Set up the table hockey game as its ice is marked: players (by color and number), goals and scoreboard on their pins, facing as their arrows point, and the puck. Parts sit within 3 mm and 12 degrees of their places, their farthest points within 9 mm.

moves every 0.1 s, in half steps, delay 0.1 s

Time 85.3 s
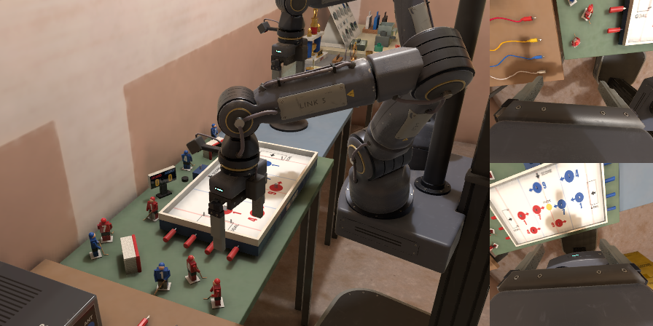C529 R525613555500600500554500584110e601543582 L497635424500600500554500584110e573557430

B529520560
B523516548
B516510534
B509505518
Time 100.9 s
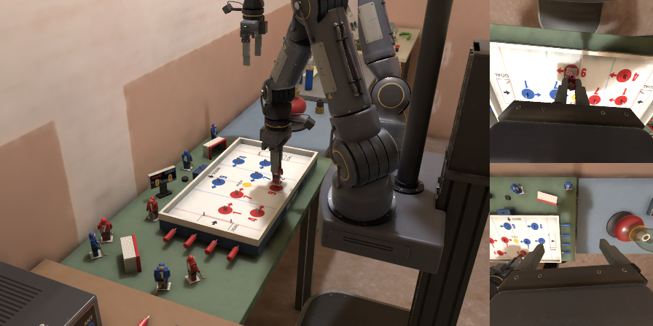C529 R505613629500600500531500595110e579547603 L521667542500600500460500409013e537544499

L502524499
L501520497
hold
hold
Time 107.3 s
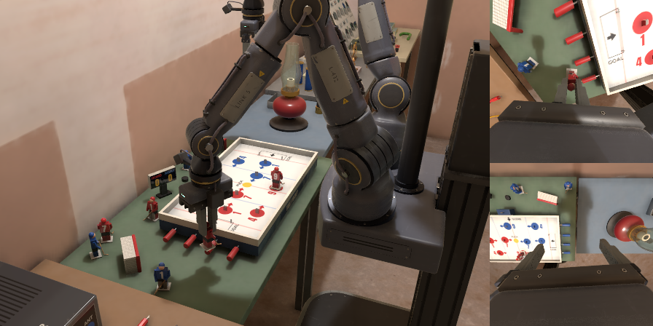C529 R505613628500600500531500595110e579547603 L480664471499600500576501565014e528545483

L574470604500462500500e588480552
L574476604500462500500e587488555
L573484603502464499500e581496557
L569496593502468499500
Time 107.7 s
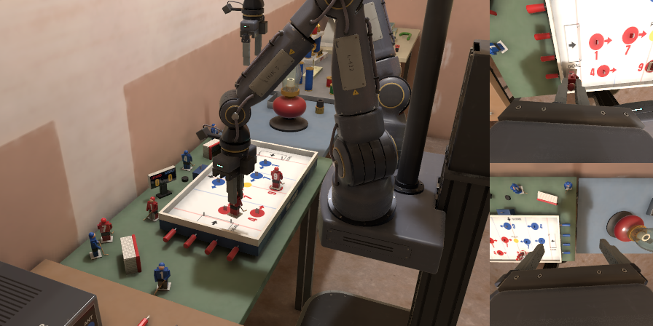C529 R505613628500600500531500595110e579547603 L495658493499600499555501584013e547540494

L552518571502480499500
L533536545502492499500
L517538522502496499500
L507528507
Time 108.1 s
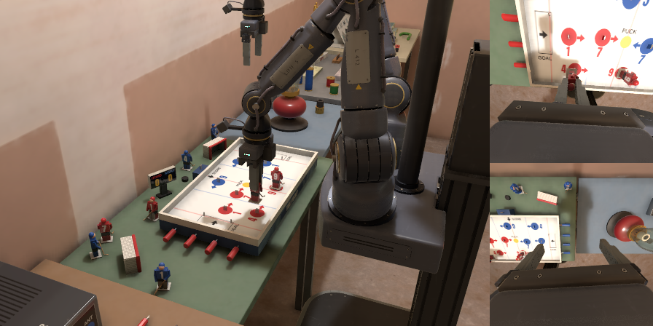C529 R505613629500600500531500595110e579547603 L507661509500600500541500591013e556542504

L501516502
L499510498
hold
hold
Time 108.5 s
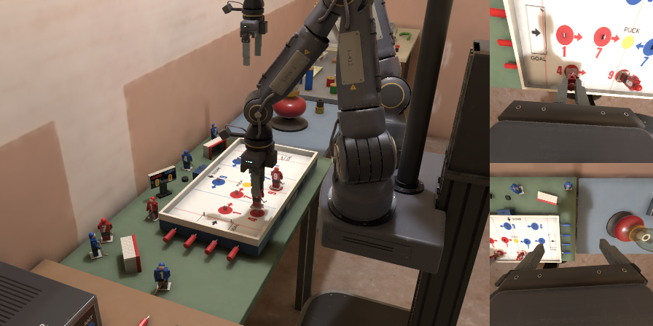C529 R505613629500600500531500595110e579547603 L507666510500600500540500592013e552543507

hold
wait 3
L504500499
L504502499
L503508498
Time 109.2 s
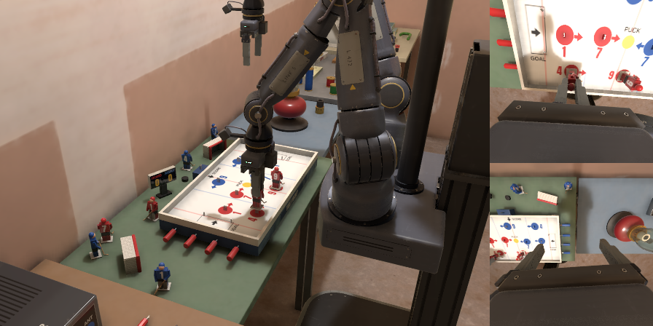C529 R505613629500600500531500595110e579547603 L508666510500600500540500592013e552543506

L503514498500502500500
L502520499
L502524499
L502518499
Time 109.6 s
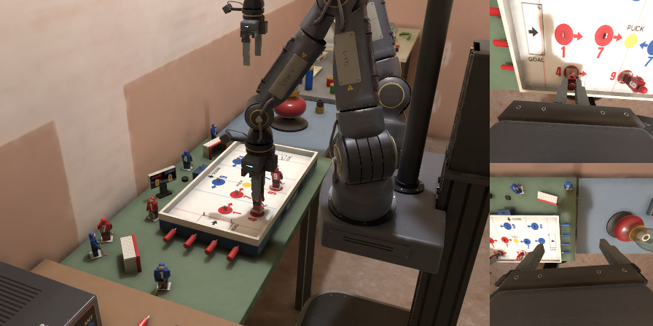C529 R505613629500600500531500595110e579547603 L508669510500600500541500591013e550544507

L502508499
hold
hold
L502508499
L502510499
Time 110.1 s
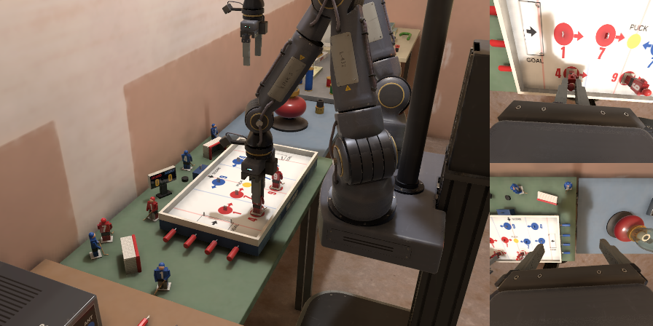C529 R505613629500600500531500595110e579547603 L508671510500600500541500591013e548545508

L502506499
L502502499500500500517
L502500499
hold
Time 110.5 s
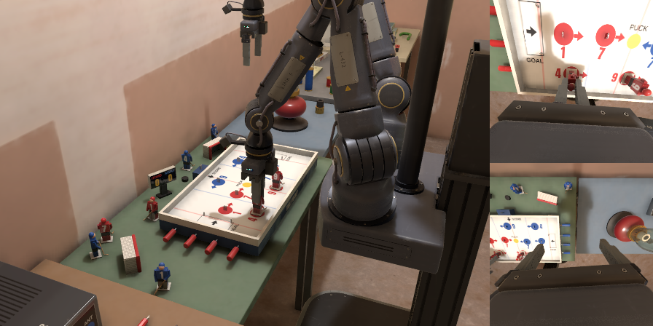C529 R505613629500600500531500595110e579547603 L508671510500600500541500591013e548544508

hold
hold
hold
L502496499
L502484499
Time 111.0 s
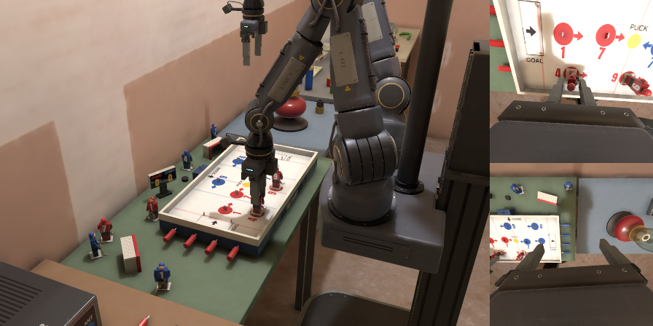C529 R505613629500600500531500595110e579547603 L508671510500600500541500591030e548544508

L499468496
L490450485500498500500
L474440469500496500504e530486473
L449450442500492500500
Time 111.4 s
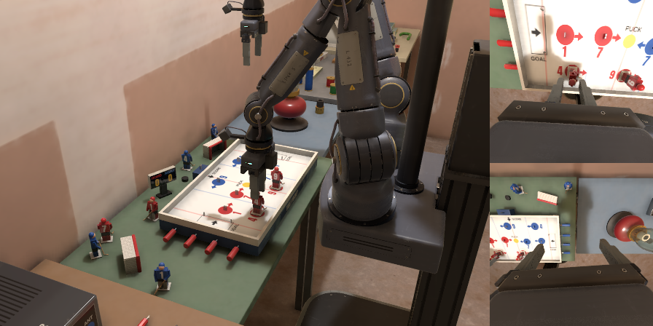C529 R505613629500600500531500595110e579547603 L507664509500600500540500592030e553542505

L427468419500486500500
L413486402500480500500
L410496397498478501500
L412502397498478501500e413522486
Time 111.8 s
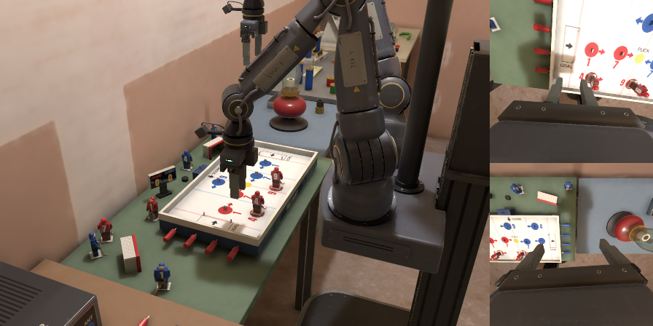C529 R505613629500600500531500595110e579547603 L493657493500600501531499595034e546541498

L411506399498478501500e409530486
L411512399500478500500e406536481
L414518401500478500500e405544477
L416526402499478503500e406552474
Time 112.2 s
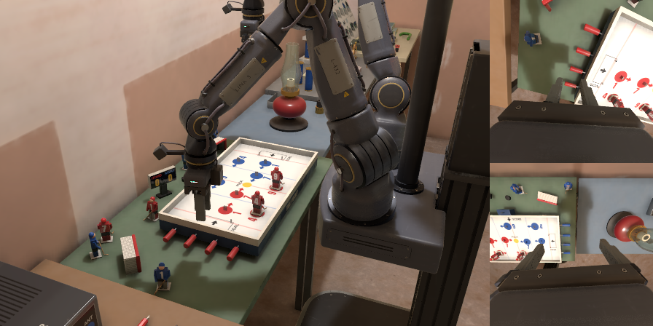C529 R505613629500600500531500595110e579547603 L473658472501600500515500599034e527547494

L421534411499482503500
L438544428500488500500
L459550453500494500500
L482542476499498503500
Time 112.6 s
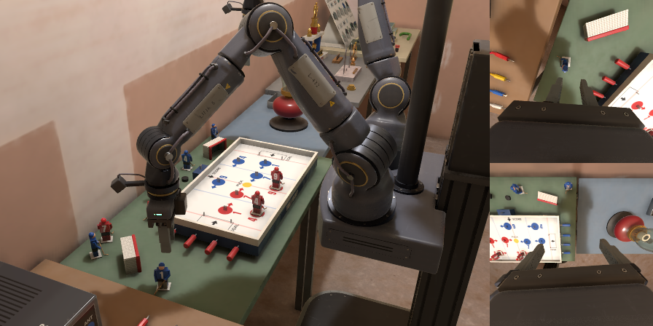C529 R505613628500600500531500595110e579547603 L457666453501600500502500600034e508559487

L496528493499498503500
L503514501
L501506502
hold
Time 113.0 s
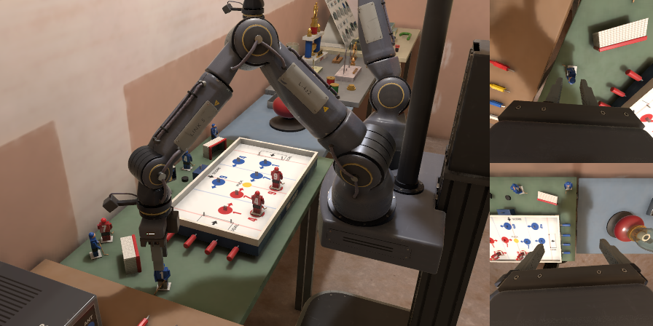C529 R505613628500600500531500595110e579547603 L454673450500600500501500600034e503564485

hold
L503498501
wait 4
L503498501
hold
hold
hold
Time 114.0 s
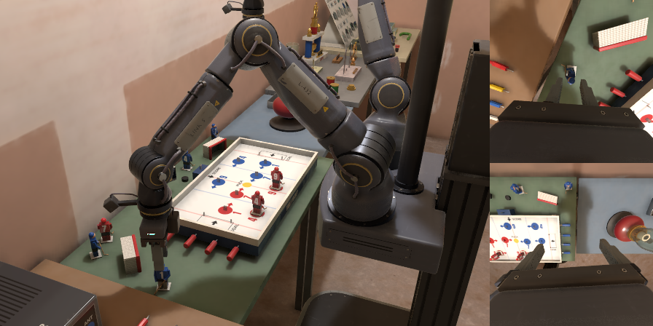C529 R505613628500600500531500595110e579547603 L454673451500600500501500600034e503563485

L503510501500502500500
L504522502
L503528501500502500500
L503528501
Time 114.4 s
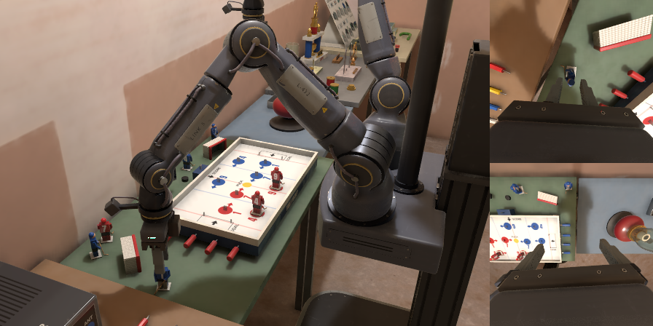C529 R505613628500600500531500595110e579547603 L455676451500600500502500600034e502564485

L502522499
L502512499500500500466
hold
hold
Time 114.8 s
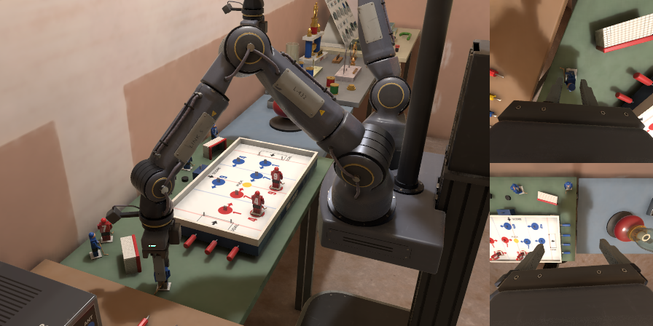C529 R505613628500600500531500595110e579547603 L455680451500600500502500600034e500567485

hold
hold
hold
hold
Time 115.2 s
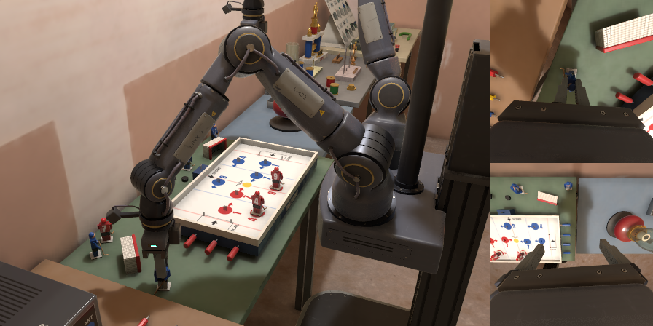C529 R505613628500600500531500595110e579547603 L455680451500600500502500600013e500567485

L503486501
L503470505e512486511
L513454523e529472522
L523442545500502500500e546458532
